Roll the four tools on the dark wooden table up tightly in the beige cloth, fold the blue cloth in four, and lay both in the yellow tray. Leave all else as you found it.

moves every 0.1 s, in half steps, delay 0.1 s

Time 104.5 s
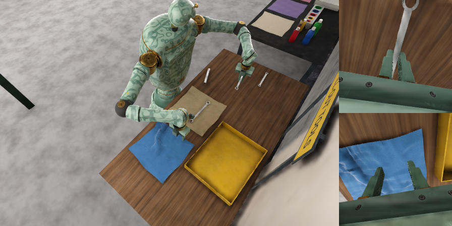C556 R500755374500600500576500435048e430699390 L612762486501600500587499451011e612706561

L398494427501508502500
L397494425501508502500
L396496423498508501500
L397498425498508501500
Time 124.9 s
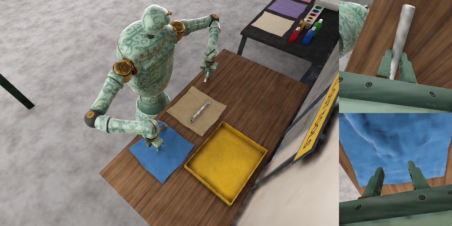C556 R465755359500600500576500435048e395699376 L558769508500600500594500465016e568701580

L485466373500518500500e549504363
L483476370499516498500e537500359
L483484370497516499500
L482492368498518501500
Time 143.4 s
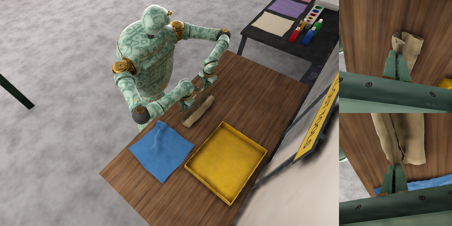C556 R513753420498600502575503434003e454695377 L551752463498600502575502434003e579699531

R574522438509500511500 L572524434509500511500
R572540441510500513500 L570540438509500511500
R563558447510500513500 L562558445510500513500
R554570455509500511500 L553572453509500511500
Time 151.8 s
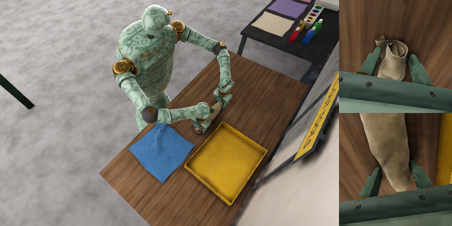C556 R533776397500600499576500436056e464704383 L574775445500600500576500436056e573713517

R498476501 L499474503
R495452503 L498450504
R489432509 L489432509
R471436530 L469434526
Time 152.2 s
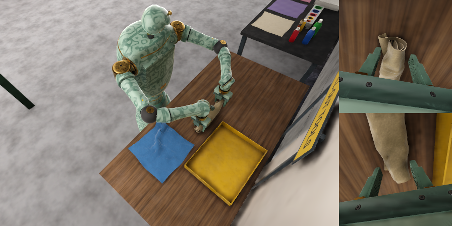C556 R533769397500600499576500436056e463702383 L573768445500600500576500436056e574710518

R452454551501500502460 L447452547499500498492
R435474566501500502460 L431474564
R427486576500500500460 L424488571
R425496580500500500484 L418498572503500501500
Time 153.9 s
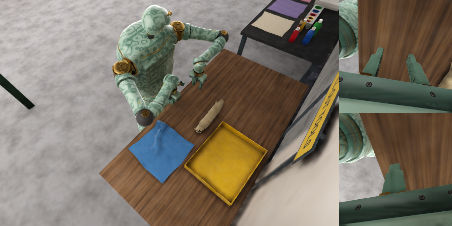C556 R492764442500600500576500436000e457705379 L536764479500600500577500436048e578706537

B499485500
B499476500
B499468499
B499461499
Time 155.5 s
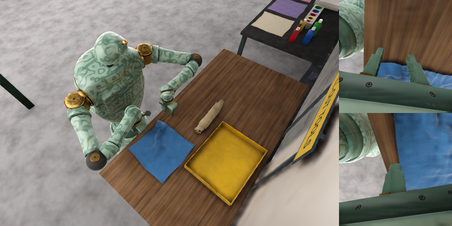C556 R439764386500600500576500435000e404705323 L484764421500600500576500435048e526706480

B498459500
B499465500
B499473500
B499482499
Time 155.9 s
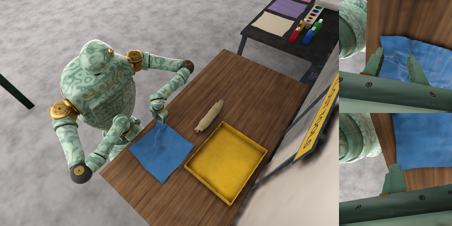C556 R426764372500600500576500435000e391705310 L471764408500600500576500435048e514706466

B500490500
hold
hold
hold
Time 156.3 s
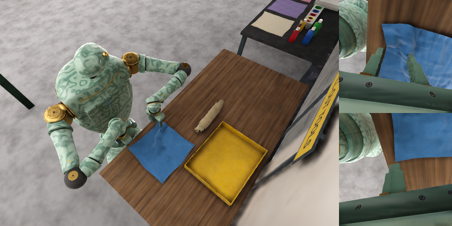C556 R423764369500600500576500435000e388705306 L468764404500600500576500435048e510706462

hold
hold
hold
R502512503 L508508509
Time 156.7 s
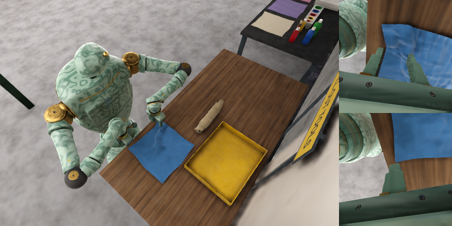C556 R423764369500600500576500435000e388705306 L468764404500600500576500435048e510706463

R505528504 L517520516
R506544506 L520536518
R505552504 L520548518
R501544502 L512550511
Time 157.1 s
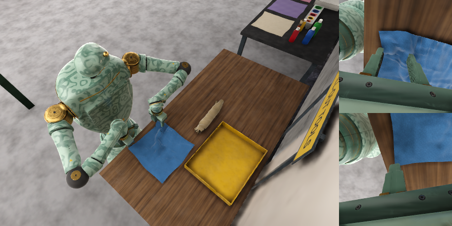C556 R424770369500600500576500435000e389708307 L471768407500600500576500435048e510708467

R500532500 L503542505
R500522500 L501528502
R501512502 L500514500
hold
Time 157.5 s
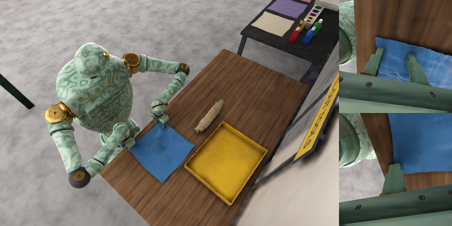C556 R424778369500600500576500435000e388713308 L472777408500600500576500435048e509714470

R500504500 L500504500
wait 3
R499504498 L500502500
R496504493
R494504487
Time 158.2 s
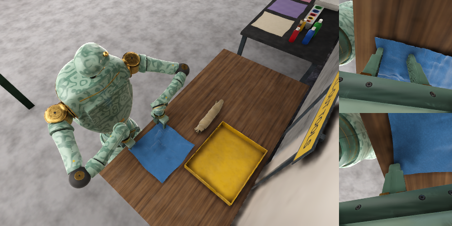C556 R424778369500600500576500435000e388713308 L472778409500600500576500435048e508714470

R490504476
R488500470500500500500 L500500500
R489488474 L500492500
R495472484 L497480502
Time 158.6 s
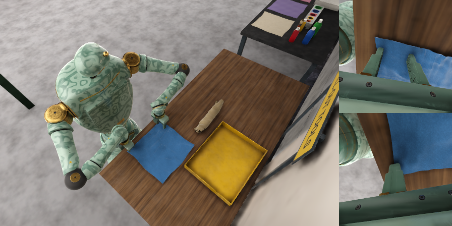C556 R422778365500600500576500435000e384712305 L472778408500600500576500435048e508714470

R510460501 L487464510
R521458515500500500540 L477458519
R519472516500500500540 L473468524
R512488511500500500536 L474482523
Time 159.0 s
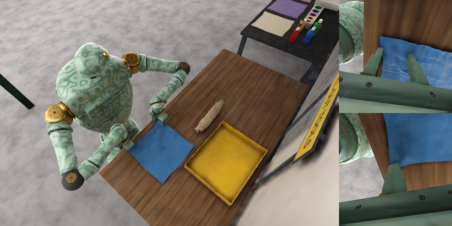C556 R424771365500600500576500435012e385707305 L470771410500600500576499435048e510710471

L482492513
R501498502
hold
hold
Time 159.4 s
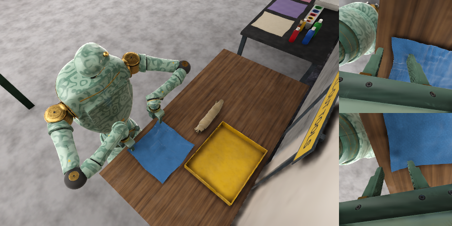C556 R426769366500600500576500435048e387707306 L466769413500600500576499435048e510709471

R506514501 L503512498
R512528500 L508526495
R512538500 L508538495
R507540500 L505540497
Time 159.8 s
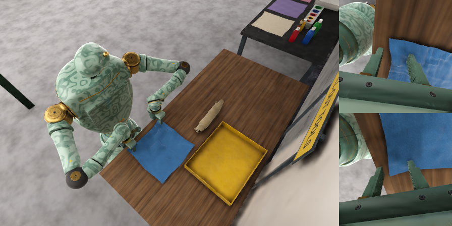C556 R428773366500600500576500435048e388708306 L468773413500600500576500435048e509711471

R503530501 L502530499
R501514502 L499516498
R498506501
L500504500
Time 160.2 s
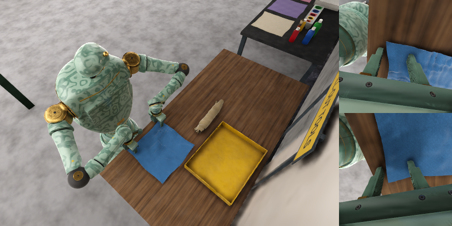C556 R428778366501600500576499435048e388712307 L468778412501600500576499435048e508714472

hold
hold
R498506501501500502460 L499504498501500502460
R497506499501500502460 L499506498501500502460
R497506499502500503490 L497506502501500502490
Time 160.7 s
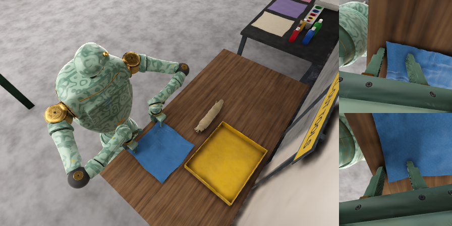C556 R428778366501600499576498435029e388711307 L468778412501600500576499435028e508714471

R497506502502500503495 L498506504501500502495
R500506500501500502491 L501506502501500502491
R497506499501500502495 L498506501501498502493
hold
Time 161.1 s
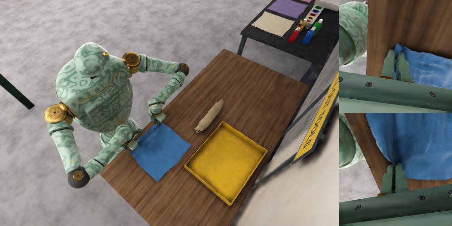C556 R428778366500600500576500435008e388711307 L468778412501600500576499435008e508714471

hold
hold
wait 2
R506486494 L507486496
R515464486 L516462488
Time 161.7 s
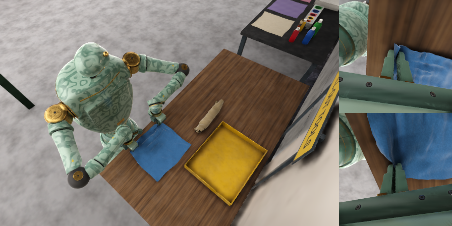C556 R428778366500600500576500435003e388711307 L468778412501600500576499435008e508714471

R529438475 L530436477
R541422468 L541422468
R552422458 L552424458501502502500
R560434449501500502500 L560436449502502503500
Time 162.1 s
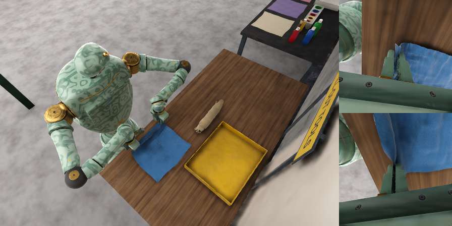C556 R434766361500600500576500435003e388703306 L474766407500600500576500435007e510706469

R570454442504500507500e511470503 L569454441506500506500
R577474438508500509500 L575474435508500509500
R579502437509500511500 L577500434509500511500
R575526439509500511500 L574526438509500511500
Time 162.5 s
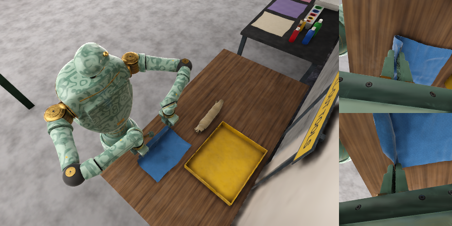C556 R449756349495600504576506435003e391696307 L488755395495600504576506435006e511699462

R570548442509500511500 L567550442509500511500e486540436
R561562450508500509500 L558564450508500509500
R545562463507500507500 L543564464507500507500
R530548477503500505500 L529548475505500504500
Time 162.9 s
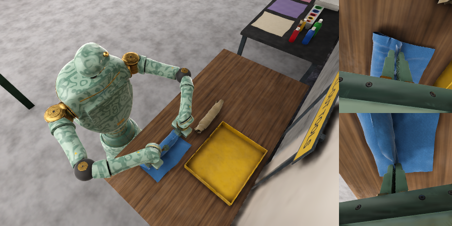C556 R463765336487598512575518436003e401699313 L503764382486598511575518436006e508706448

R513528490 L513526490501500502495
L503510498
hold
R498500501
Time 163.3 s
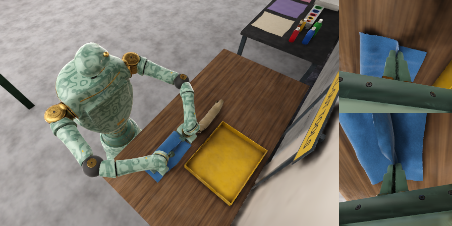C556 R467771333485598513574520436003e405702317 L507771379483598513574521436003e506709443

hold
hold
hold
R499506494501498502500 L499506494
R499512484504498502500 L499512484503500501500
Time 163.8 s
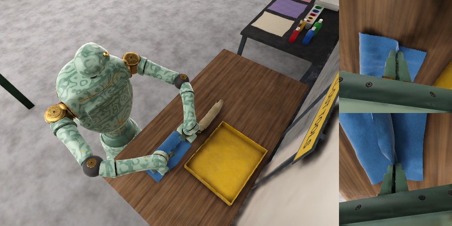C556 R467771333485598513574520436003e405702317 L507771379484598513574521436003e506709443

R499518475504500502500 L501518471504500502500
R498520471502502503500 L501520467502500503500
R500516477 L501516476501500502500
R502508487501500502521 L502508487500500500521
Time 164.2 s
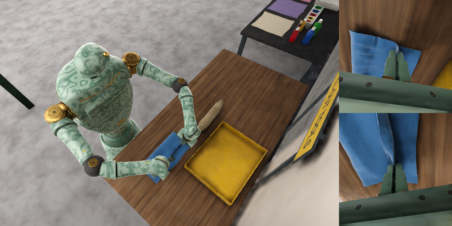C556 R467775328482597515574523437003e406704318 L507774374482597515574524437003e503711436

R502502496 L501502494
R505500497499500498500 L503502493
R516500488494500494500 L513502487498500497500
R525498480492500491500 L523498481493500493500
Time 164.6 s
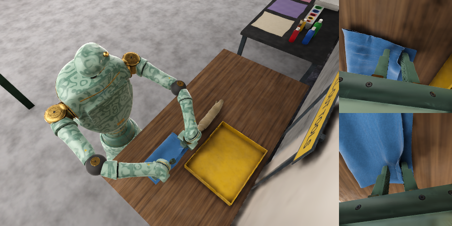C556 R468776326482597516574524437024e407705319 L508776371482597515574524437024e501712433

R526482477489500486500 L527484479487500487500
R518466480483500480500 L521470480484498482500
R494454483482500478500 L504452483484490477500
R464452484487500482524 L485446483485480479524
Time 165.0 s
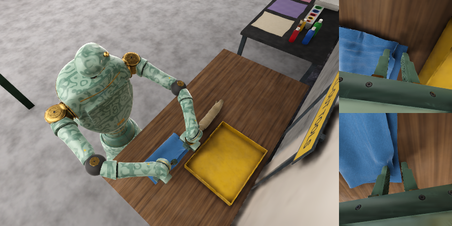C556 R472774322490599509575514436024e406702318 L513774368489599509575515436024e502711433

R428458474492500491500 L460456473492464486500
R397466463 L442470460497448495500
R383468455500500500500 L432482451499440498500
R380464454e380482454 L429488450502438499500
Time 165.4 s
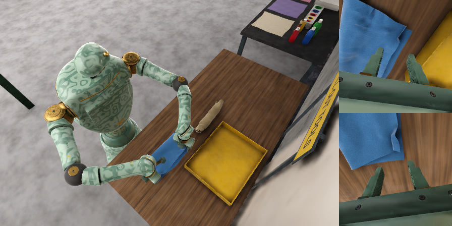C556 R459764316500600499576499435048e389696305 L506764361501600500590499456048e503705433

R381458456 L428492453502438499500
R384458457 L430496452500438500500
R384460457 L430500452500438500500
R383464455 L430502452500438500500
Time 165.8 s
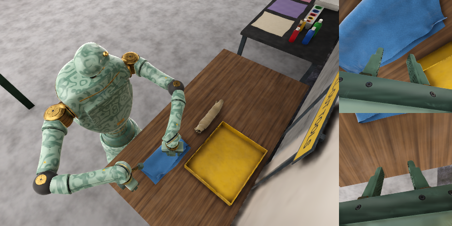C556 R434755307501600500576499435048e363692297 L491762350502600500600498501048e497701422

R388470456 L430506452502440499500
R400476463 L430508452502438499500
R433486476 L431516453501438497500
R467494488 L435522456499440498500
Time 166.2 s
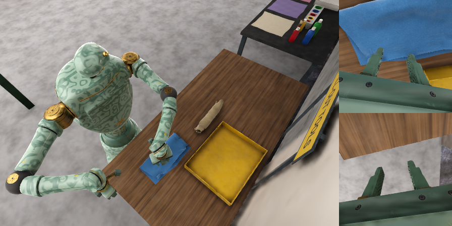C556 R411749298501600500576499435048e339689299 L476764340502600502589497545048e486699409

R488498496 L450522465500452500500
R497500499 L467520478500466500500
L481510488500482500500
hold
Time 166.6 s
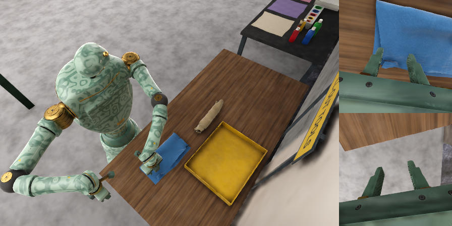C556 R407748296500600500576500435048e335689300 L465768332502600503567496574048e475701401

hold
hold
L494504494
L484512486500504500500
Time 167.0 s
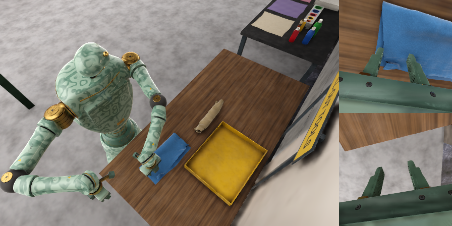C556 R407748297500600500576500435048e335689299 L464769331502600503565496576048e474701400

L478522480500508500500
L478530480500510500500
L484534486498508501500
L494530494
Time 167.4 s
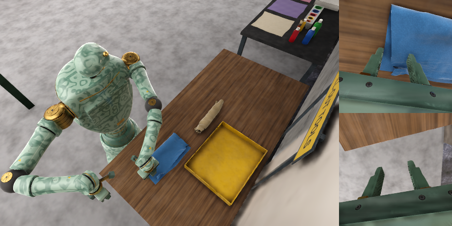C556 R407748296500600500576500435048e335689299 L461773328502600503569496573048e466705397

L499520498499502498500
L500510500
hold
hold
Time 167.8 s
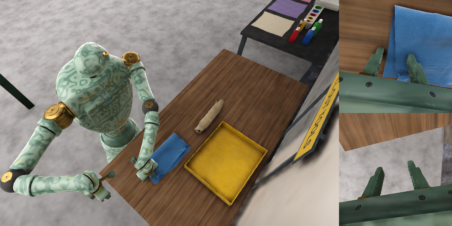C556 R407748297500600500576500435048e335689299 L460777327503600503570496571048e463707396

L500508500501500502460
L502508499501500502460
L500508500498498501460
L497508502498500501490
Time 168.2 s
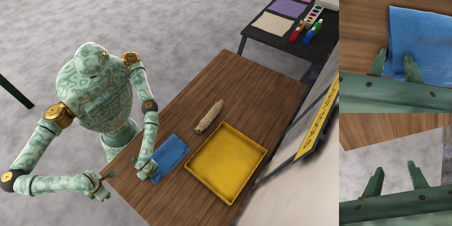C556 R407748297500600500576500435048e335689299 L460777327503600503570496571035e462707395

L498510501501500502495
L500510500501500502495
hold
hold
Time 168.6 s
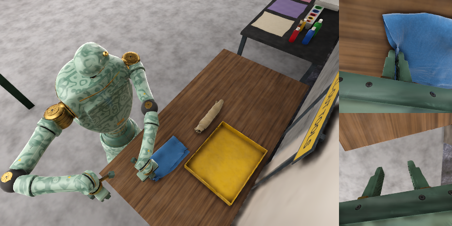C556 R406748297500600500576500435048e335689299 L460777326503600503570496571005e462707395

hold
L501510502500500500490
hold
hold
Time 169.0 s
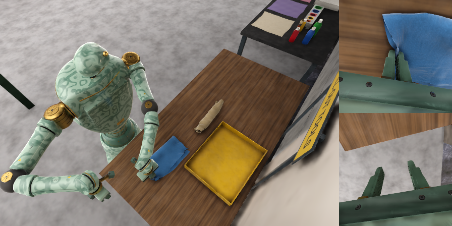C556 R407748297500600500576500435048e335689299 L460777326503600503570496571004e462707395

L508490509
L516466518
L528436530
L535418542e579442540
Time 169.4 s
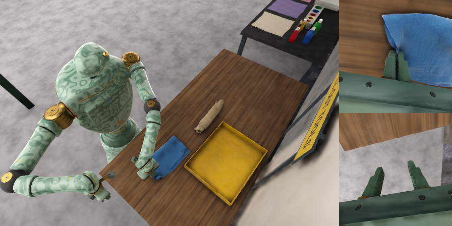C556 R407748296500600500576500435048e335689299 L462774328503600503570496571003e467706397

L547422553498500501500
L557436561499500503500
L565452568495500508500
L570472572490500511500
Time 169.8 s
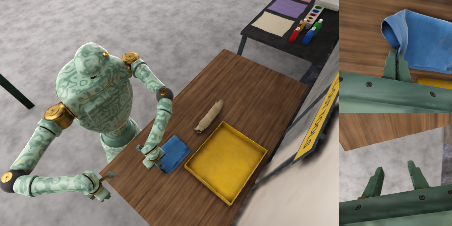C556 R407748296500600500576500435048e335689299 L471759338502600501570498571003e485695408

L571498573488500515500
L570522572488500515500
L563546564487500513500
L555562558487498513500
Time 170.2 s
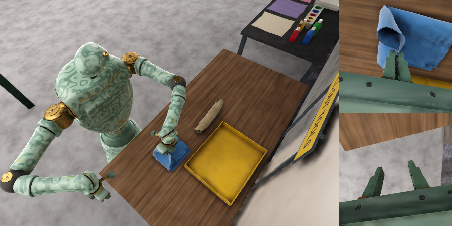C556 R407748297500600500576500435048e335689299 L484757351494600494570509571003e501697428

L539558544489498512500
L528544530493500507500
L513524513495500503500
L503508505498500501500
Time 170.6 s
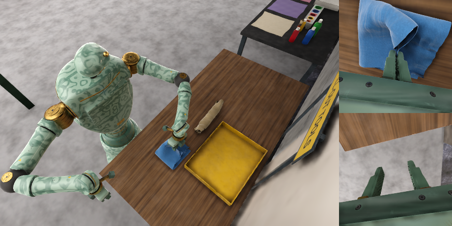C556 R407748297500600500576500435048e335689299 L495770363485598485568521570003e507706443

hold
hold
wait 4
L506502506
L513506513498500501500
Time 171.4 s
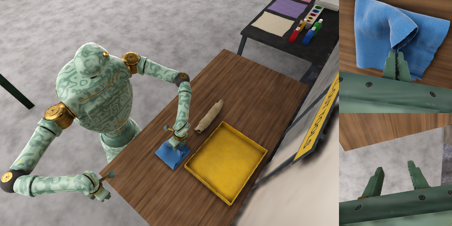C556 R407748297500600500576500435048e335689299 L496771363484598484568522570003e507707444

L522510524498500504500
L528512530496500505500
L531514530495500503500
L527514528495500503500
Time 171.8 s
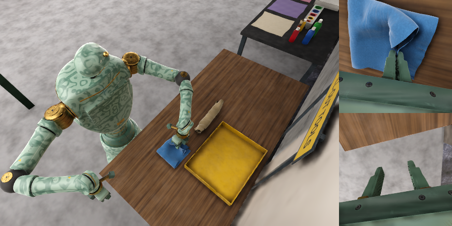C556 R407748297500600500576500435048e335689299 L500773368482597483568525569003e508709449

L516508518
L508504509500500500521
L504504507
L507502507
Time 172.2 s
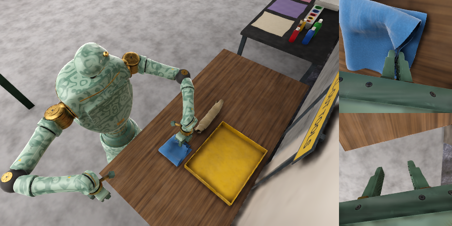C556 R407748297500600500576500435048e335689299 L504775372481596480568527569020e508710453

L514500515503500498500
L522498524506500494500
L527494528508500490500
L527488528513500487500
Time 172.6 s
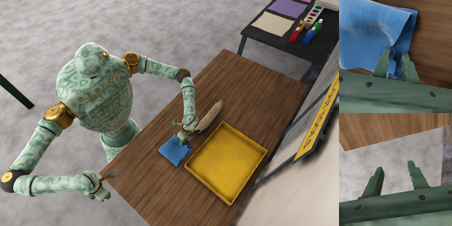C556 R407748297500600500576500435048e335689299 L507775375483597483568524569024e509710455

L517474520520500483500
L506460510522502479500
L497458502520512478500
L487464498514526482524
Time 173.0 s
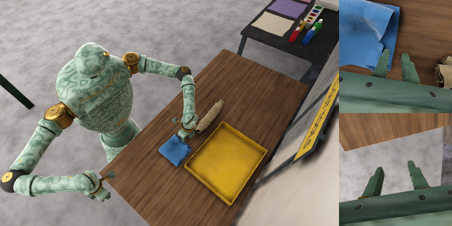C556 R407748297500600500576500435048e335689299 L511770379495600495570507571024e510704453

L479476497510542489500
L472486496504554495500
L471490495501558497500
L469494496500560500500
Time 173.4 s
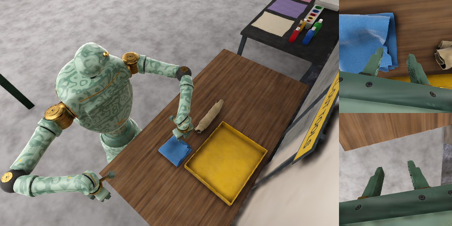C556 R407748296500600500576500435048e335689299 L507765378504600502587495548048e509700449

L466496495500560500500
L466496495499560498500
L466498495499560498500
L468498494499560498500
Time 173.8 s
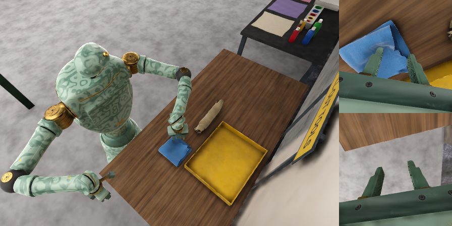C556 R407748297500600500576500435048e335689299 L500764377505600500600495505048e509702448

L468500494500560500500
L469502496500560500500
L469502496499560498500
L469504496499558498500
